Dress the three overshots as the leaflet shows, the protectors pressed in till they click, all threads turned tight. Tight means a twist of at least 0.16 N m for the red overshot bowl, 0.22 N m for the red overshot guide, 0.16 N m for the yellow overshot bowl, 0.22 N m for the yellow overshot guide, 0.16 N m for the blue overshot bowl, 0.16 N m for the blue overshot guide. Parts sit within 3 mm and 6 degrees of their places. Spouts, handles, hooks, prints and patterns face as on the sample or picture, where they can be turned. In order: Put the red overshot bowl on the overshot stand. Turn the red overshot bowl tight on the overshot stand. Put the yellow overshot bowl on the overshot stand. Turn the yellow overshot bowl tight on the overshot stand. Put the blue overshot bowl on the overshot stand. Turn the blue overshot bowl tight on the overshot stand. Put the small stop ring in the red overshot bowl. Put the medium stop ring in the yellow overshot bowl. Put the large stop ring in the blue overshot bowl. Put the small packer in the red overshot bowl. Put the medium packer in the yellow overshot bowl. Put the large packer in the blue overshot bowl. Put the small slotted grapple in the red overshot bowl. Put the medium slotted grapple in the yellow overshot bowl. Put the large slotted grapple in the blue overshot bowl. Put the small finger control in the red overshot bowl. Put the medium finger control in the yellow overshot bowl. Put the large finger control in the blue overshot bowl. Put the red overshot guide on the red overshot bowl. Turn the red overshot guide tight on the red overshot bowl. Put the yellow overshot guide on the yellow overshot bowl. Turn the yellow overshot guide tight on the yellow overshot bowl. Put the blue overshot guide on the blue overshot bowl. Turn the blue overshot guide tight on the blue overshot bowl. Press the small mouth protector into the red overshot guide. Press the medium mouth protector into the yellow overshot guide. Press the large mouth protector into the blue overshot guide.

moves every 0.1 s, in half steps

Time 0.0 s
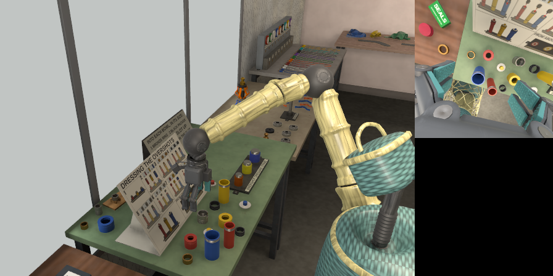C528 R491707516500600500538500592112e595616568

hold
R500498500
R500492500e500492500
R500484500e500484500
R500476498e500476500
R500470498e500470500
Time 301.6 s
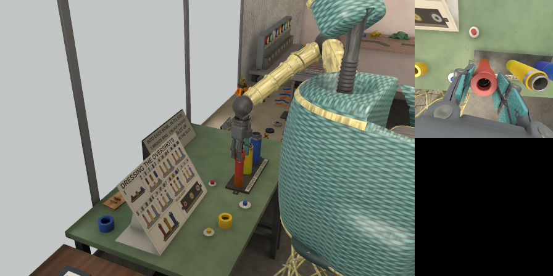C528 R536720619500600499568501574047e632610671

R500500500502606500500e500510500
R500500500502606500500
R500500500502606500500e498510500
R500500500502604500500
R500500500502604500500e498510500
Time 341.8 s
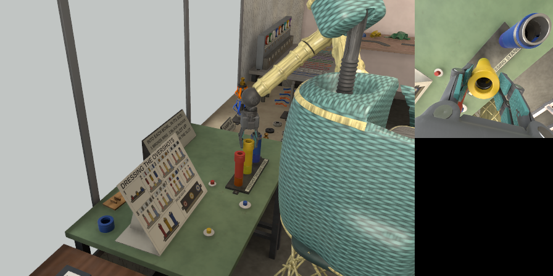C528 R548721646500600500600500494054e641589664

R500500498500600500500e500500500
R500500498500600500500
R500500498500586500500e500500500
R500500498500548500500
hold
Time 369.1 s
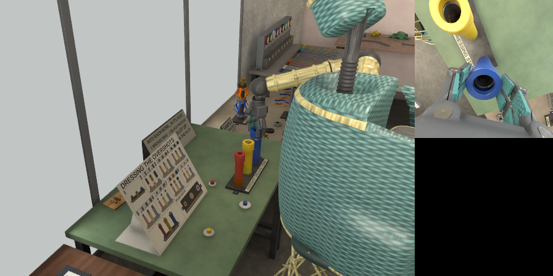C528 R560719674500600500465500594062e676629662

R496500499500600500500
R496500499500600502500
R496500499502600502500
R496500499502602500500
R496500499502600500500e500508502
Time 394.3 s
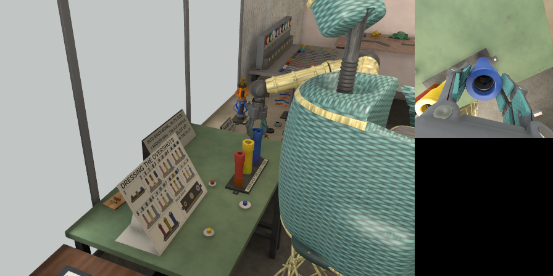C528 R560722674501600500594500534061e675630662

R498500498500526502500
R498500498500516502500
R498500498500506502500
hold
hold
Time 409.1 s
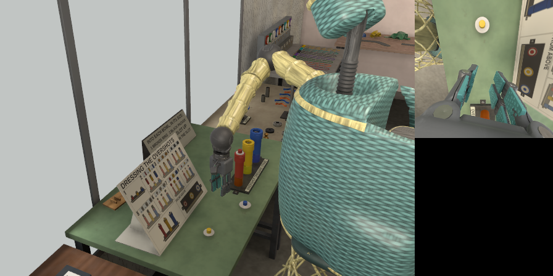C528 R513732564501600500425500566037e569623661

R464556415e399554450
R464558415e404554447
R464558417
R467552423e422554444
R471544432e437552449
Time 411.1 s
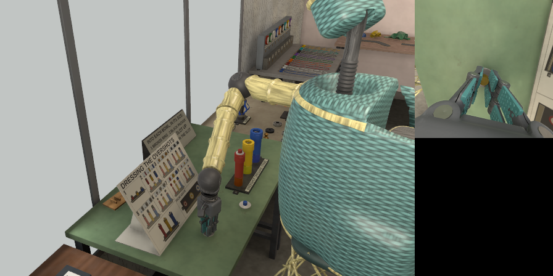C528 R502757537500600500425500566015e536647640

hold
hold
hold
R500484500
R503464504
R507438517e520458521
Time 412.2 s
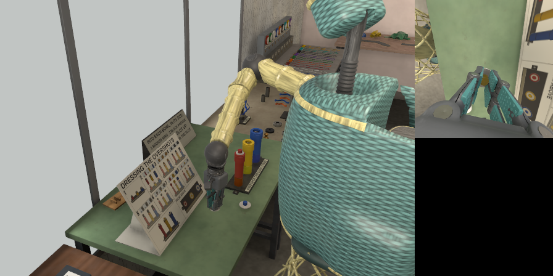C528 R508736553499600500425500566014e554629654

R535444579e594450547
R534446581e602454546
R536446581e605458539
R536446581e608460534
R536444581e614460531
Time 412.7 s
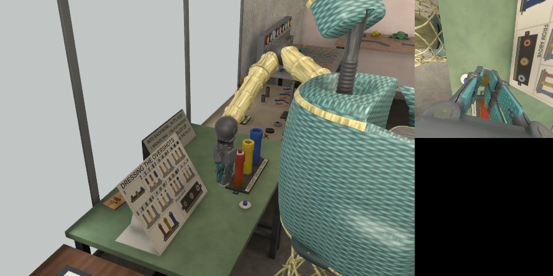C528 R518721575499600500425500566014e583617666

R534444581e617466527
R534446581e613472517
R534448581e614478513
R536450583e616486509
R537458587e615494505
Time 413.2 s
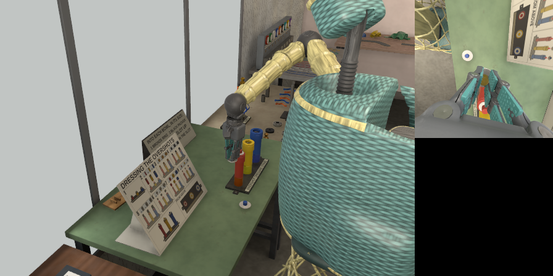C528 R527706597499600500425500566014e615610671

R540470590502500498500e612504501
R540482594e609514498
R540492594e605522494
R540498594e596526490
R541502596e591526487
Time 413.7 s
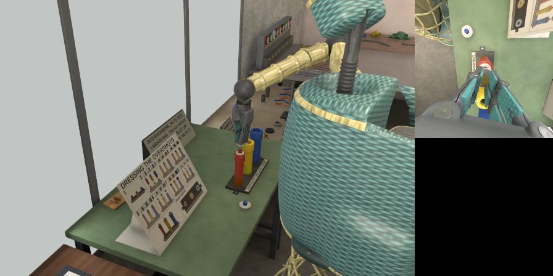C528 R538702622500600500424500566014e645614670

R540506594e581528485
R536516585
R530526572
R519528547
R508524523
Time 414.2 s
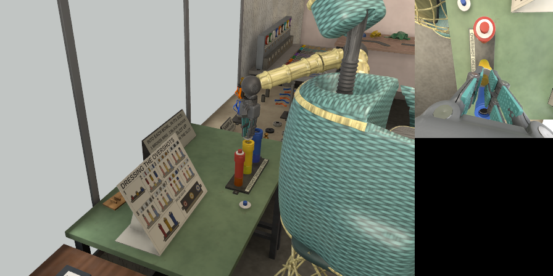C528 R546706643499600500425500566014e662621667

R501514504
hold
hold
hold
hold
hold
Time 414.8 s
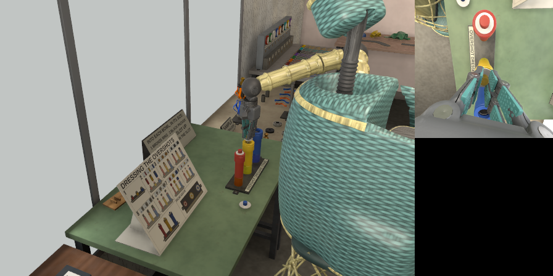C528 R547708644500600500425499566014e662621667

hold
R498498498
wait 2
R500500498
hold
R500504502
R504512509
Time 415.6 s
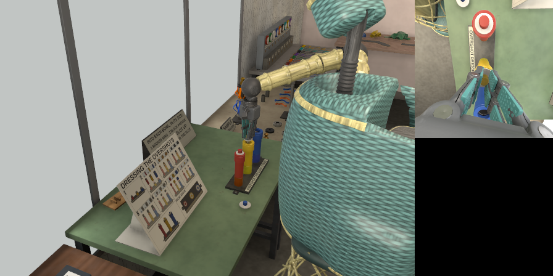C528 R547709644500600500425499566014e662621667

R504516511
R503518507
R500516502
R500516498
R500514498
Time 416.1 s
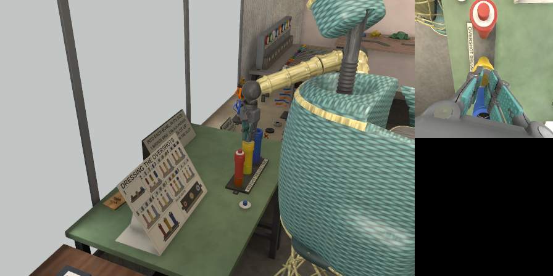C528 R547713646500600500425499566014e662622667

R500518498
R498518498
R498524498
R498526498
hold
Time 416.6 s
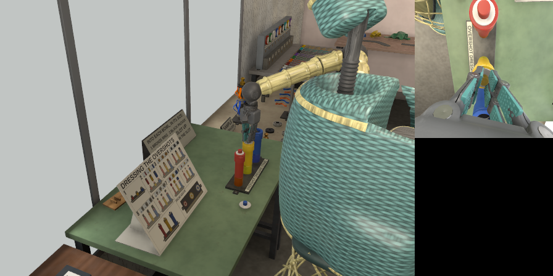C528 R547714646500600501425499566014e661622667

hold
R500512498
R500500498
R498496498
hold
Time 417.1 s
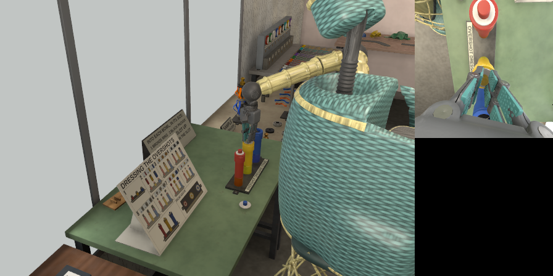C528 R547714646500600501425499566014e662622667

R497496496
hold
R500500498500500500500
hold
hold
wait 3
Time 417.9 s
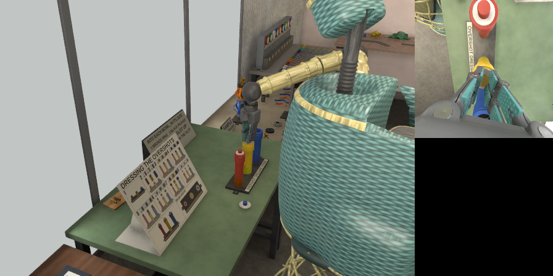C528 R547714646499600501425499566014e662622667

hold
hold
R500500498500500500515
hold
hold
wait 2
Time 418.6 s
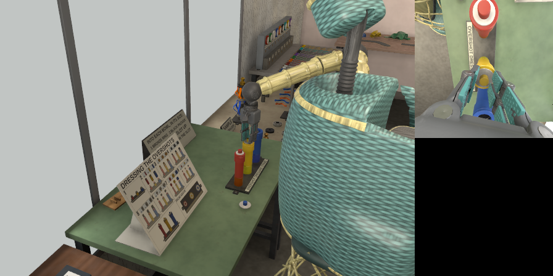C528 R547714646499600501425499566029e662622667

R498486498
R498466498498500498507
R488452480
R475448452
R461462424
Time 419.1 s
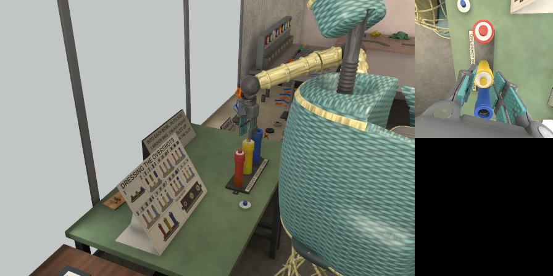C528 R544704639500600500425500566036e659619667

R458486406e428470516
R462502397e417478516
R469508392e411480513
R479512392500500502500e412484509
R487520390e416490508
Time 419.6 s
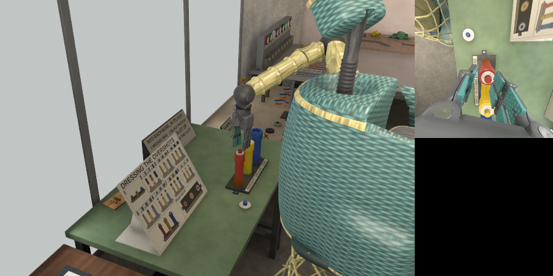C528 R536705611500600501425499566036e637612671

R497540399e416502506
R503562410e416516506
R506580424e418532505
R508590435e423546504
R510596445e431558503
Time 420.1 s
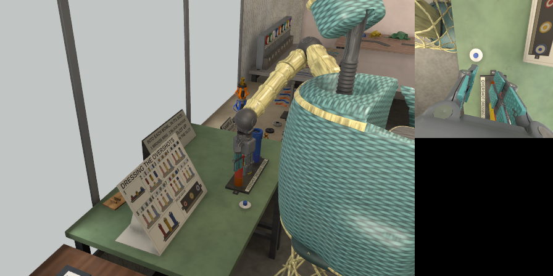C528 R538725590500600501425500566036e613617672

R513600451e435562500
R513598459e445568498
R510594468e452568495
R508576478e467556496
R505550485
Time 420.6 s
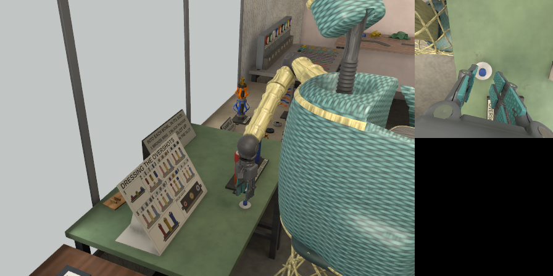C528 R540748581500600500425500566036e599633671

R502526491
R501508496
hold
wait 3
R500500500
R500500502
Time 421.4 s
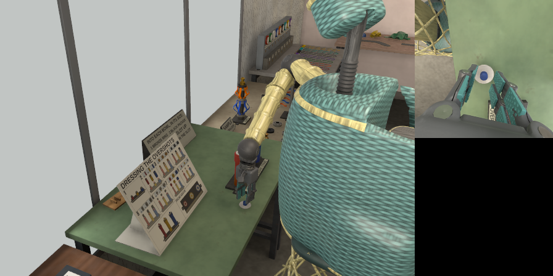C528 R540750580500600500425500566036e597636671

hold
hold
R500502498
R500516500
R500530502
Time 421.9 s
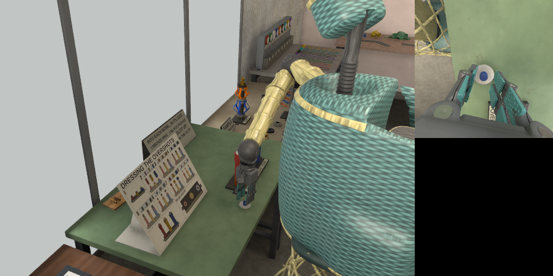C528 R541752581500600500425500566036e597637671

R500532502
R500528500e498522498
R500516500
hold
hold
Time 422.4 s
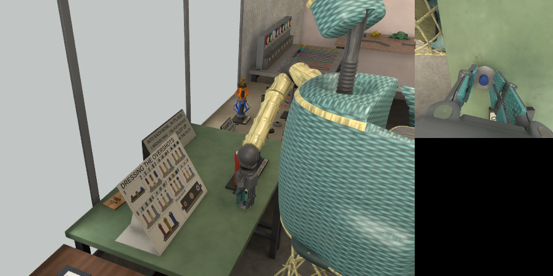C528 R541757581500600500425500566036e596641671

R500500498500500500472
hold
hold
hold
hold
hold
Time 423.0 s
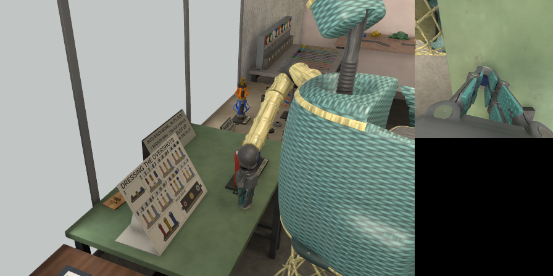C528 R541757581500600500425500566014e596641671

R500480498
R498458500
R495430507e522454506
R492410514e534438506
R492400522e542428506
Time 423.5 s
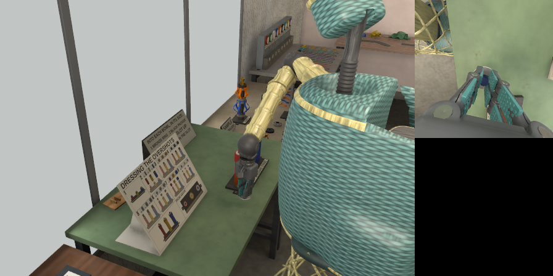C528 R540744583499600500425500566014e601631672

R490398530e552430504
R489400539e562436503
R494402544e567438499
R494402546e569442497
R497406549e575454496
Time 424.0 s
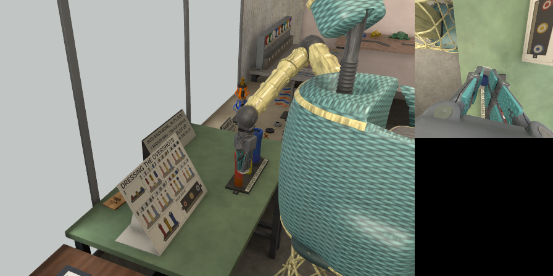C528 R538717593499600500425500566014e618614672

R502418563e584470494
R507434578e595484494
R514460593e592502491
R517480603e596516492
R522494606e590524489
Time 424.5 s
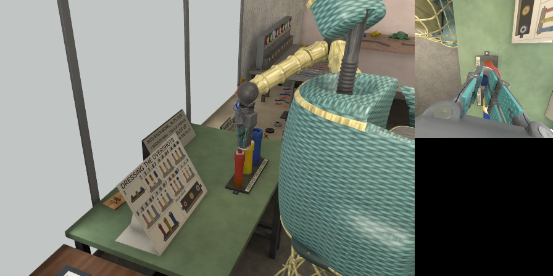C528 R540702615499600500425500566014e643612670

R528500605e585526486
R532500602e581532485
R532500602
R534502603502500498500
R536502601
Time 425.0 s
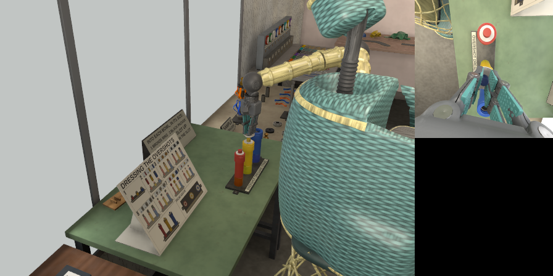C528 R548701643500600499425500566014e664619666

R539504600
R539506598
R537514589
R533522577
R522526551
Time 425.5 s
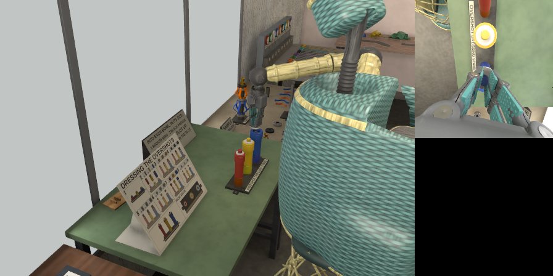C528 R558704668500600499425500566014e677625661

R509524525
R501516506
hold
hold
hold
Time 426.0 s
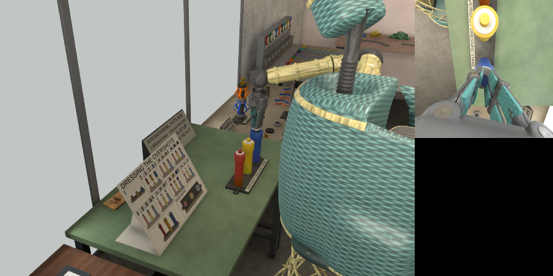C528 R559708671500600500425500566014e677626661

R503506507
R505514513
R502518512
R501518506
R500516500
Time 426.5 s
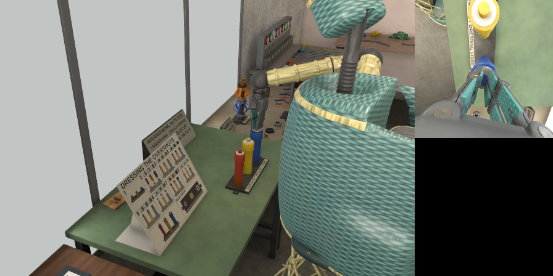C528 R560712674500600500425500566014e677626661

R500514498
R500514498
R500514498e498510502
R500520498e496506501
R500526498e494506503
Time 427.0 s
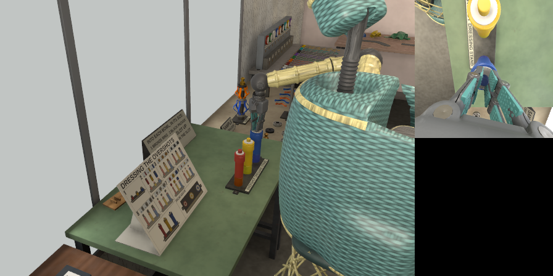C528 R560713674500600501425499566014e677627662

Re496504501
hold
hold
hold
R500510498
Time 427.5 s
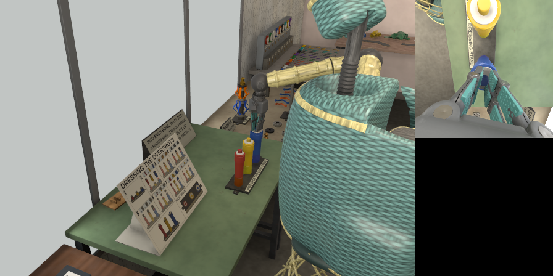C528 R560713674500600501425499566014e677627661

R500498498
R500496498
hold
hold
R499498496500500500500
hold
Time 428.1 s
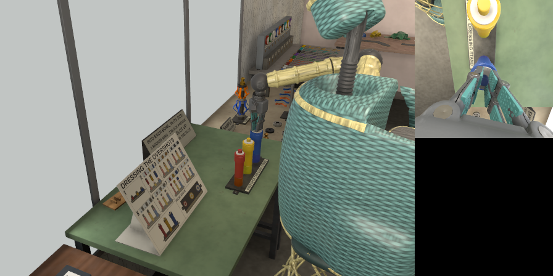C528 R560713674500600501425499566014e677627661

hold
hold
R500498498
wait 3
R500498498500500500515
hold
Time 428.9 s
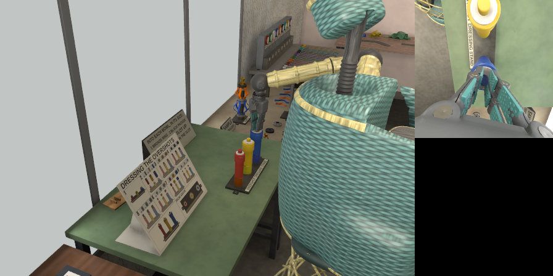C528 R560713674500600501425499566019e677627661

hold
hold
R500496498
R500482498
R500466498498500498531
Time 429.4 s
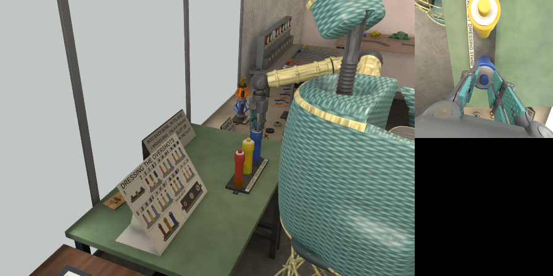C528 R560712674500600501425499566029e678627661

R500452498
R501442496500500500500
R513438491
R528440487
R541450480
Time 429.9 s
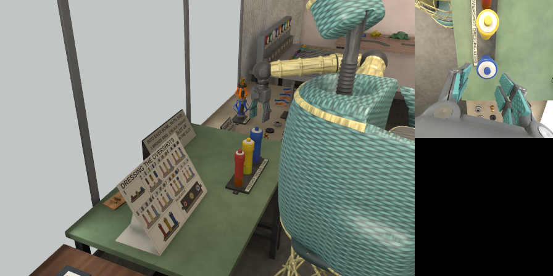C528 R563697672500600500425500566060e683628658

R547460477
R537472483
R522484488
R509494494
hold
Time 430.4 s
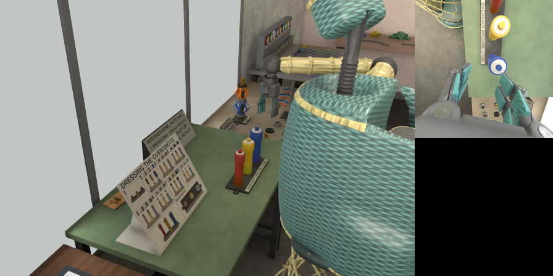C528 R571691669500600500425500566060e691634654

hold
hold
hold
hold
hold
